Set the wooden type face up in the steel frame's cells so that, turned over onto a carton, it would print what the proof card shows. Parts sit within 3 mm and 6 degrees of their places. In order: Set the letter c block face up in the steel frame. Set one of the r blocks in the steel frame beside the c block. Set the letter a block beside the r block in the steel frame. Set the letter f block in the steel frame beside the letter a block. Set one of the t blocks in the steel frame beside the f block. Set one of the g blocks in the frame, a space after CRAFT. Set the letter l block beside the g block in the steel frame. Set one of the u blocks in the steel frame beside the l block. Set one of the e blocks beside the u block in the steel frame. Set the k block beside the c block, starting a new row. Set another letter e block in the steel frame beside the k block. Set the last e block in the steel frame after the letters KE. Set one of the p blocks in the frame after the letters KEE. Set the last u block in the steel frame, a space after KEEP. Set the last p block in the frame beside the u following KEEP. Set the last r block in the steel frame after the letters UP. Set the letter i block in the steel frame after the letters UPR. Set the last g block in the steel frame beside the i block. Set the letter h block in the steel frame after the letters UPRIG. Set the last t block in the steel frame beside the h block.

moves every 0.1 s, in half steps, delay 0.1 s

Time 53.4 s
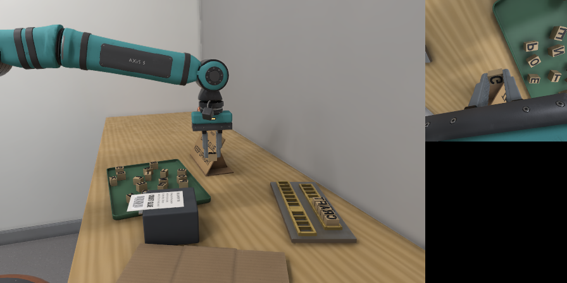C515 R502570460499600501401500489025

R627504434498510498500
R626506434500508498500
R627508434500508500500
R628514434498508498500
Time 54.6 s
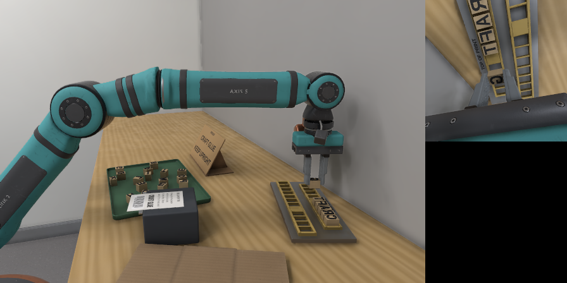C515 R563579428500600500400500503025

hold
R498496500
R498506500
R498520500500502502500
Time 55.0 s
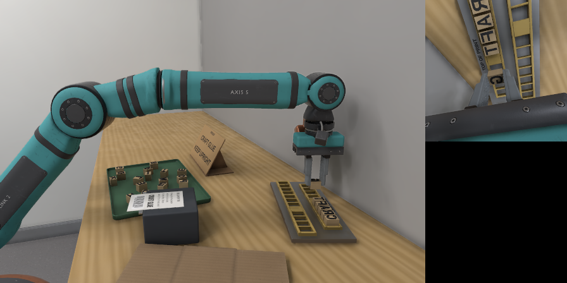C515 R564579428500600500400500503025

R498530500
R498530500
R496522500
R496514500
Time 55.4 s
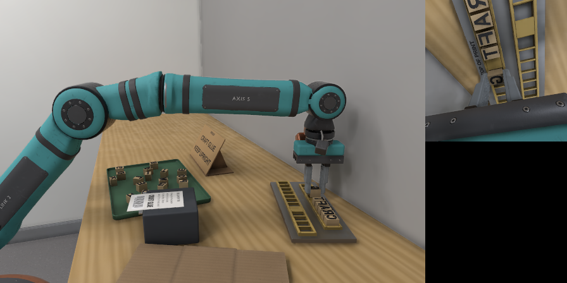C515 R564585428499600500400499504025

R496510500
hold
R498498500500500500510
hold
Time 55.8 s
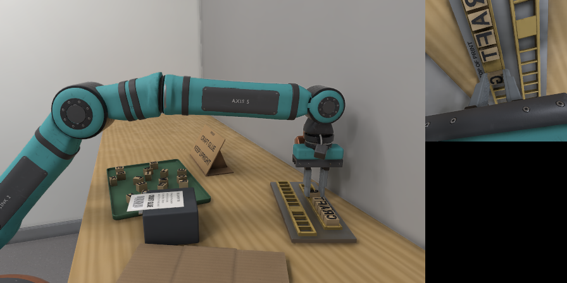C515 R563587428499600500400499504026

hold
hold
R498484502
R498464502
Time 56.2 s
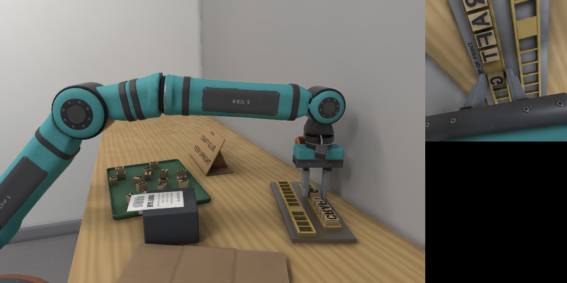C515 R564587428499600500400499504035

R490450502498500498500
R474452507498502498500
R447464514498504498500
R417476524498506500500
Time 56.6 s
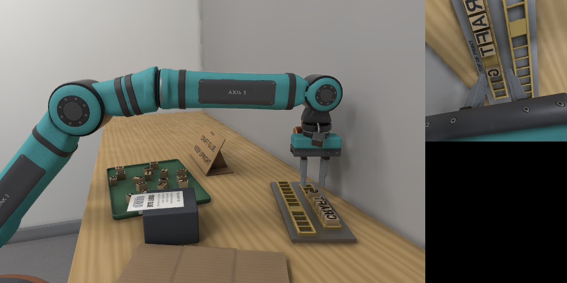C515 R561579429500600499400500505035

R389484530496508500500
R372490536494510500500
R363494539494510500500
R361496539496510500500
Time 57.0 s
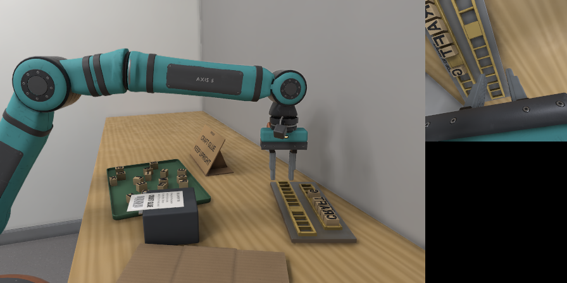C515 R540577435500600497401500510035

R361496538496510500500
R362498540496510502500
R362496540494510503500
R363496540494512503500
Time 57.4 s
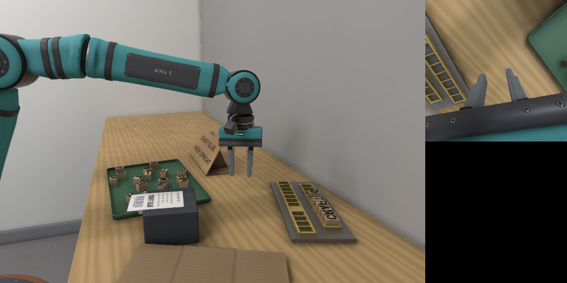C515 R514577442499600494401500517035

R361496539496512501500
R361496538496510501500
R361496539496510501500
R364496541495510503500
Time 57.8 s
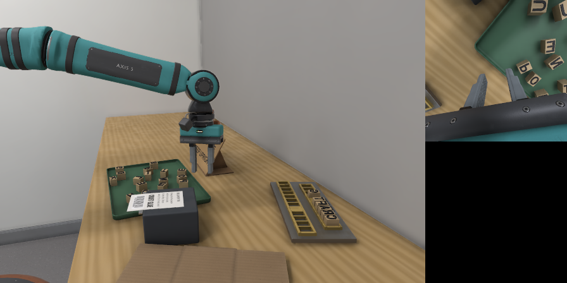C515 R488577449498600490403501524035

R363500539497512503500
R364504539497510503500
R365510537497510503500
R373514535497510503500
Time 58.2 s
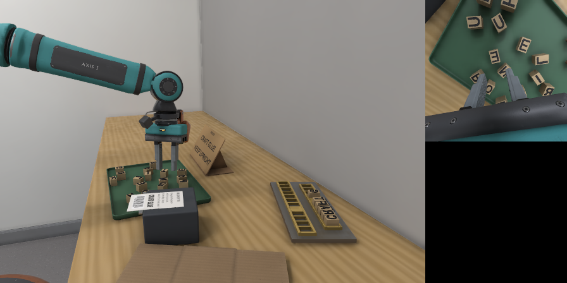C515 R463578457496599487405500530035

R394520529496508501500
R425522522498506501500
R456520514
R481510507501502502500
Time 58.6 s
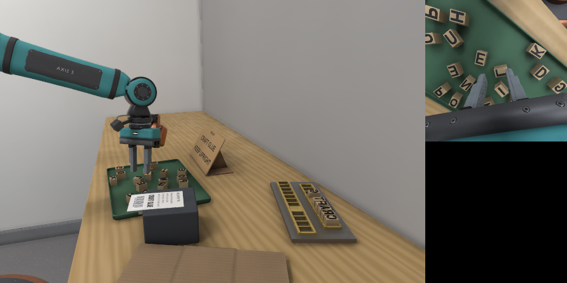C515 R444582462495599485406501535035

hold
R497498499
hold
hold
hold
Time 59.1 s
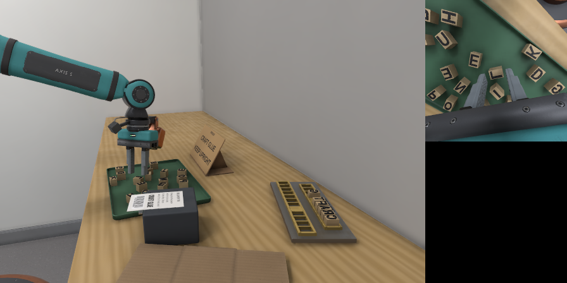C515 R443583462495599485406500535035

R499510498
R499522498
R499526498
R497520499
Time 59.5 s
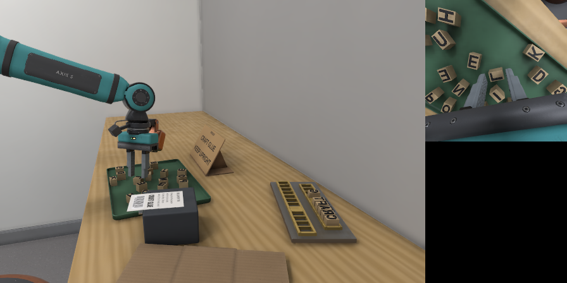C515 R443586462494599485406500535035

hold
R497502499500500500465
hold
hold
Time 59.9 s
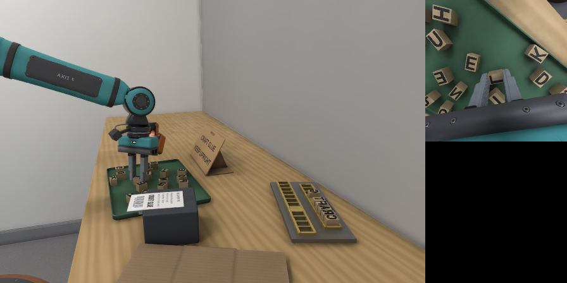C515 R443588462494599485406500535025

hold
R498494501
R498472501
R502446499500502500500
R513436495500510500500
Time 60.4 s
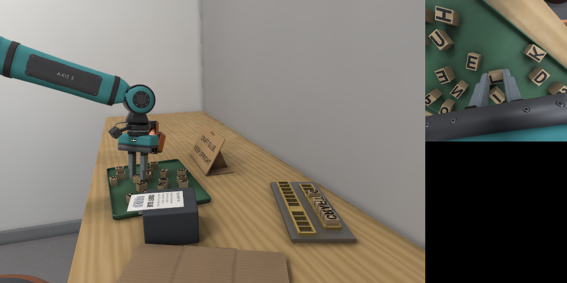C515 R443585462494599485406500535025

R531444490500524500500
R564462483500544500500
R593476477500564500500
R617488472500580500500
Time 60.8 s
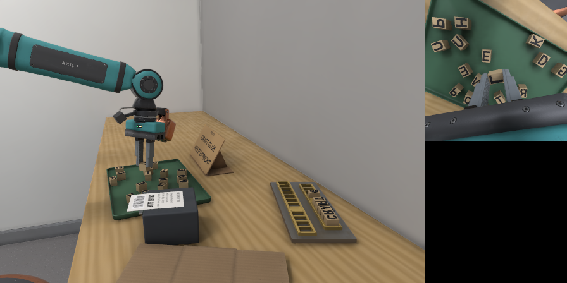C515 R451576460492599487415500553025

R628494469500588500500
R632498467499590499500
R631500467498590499500
R632498468498590499500
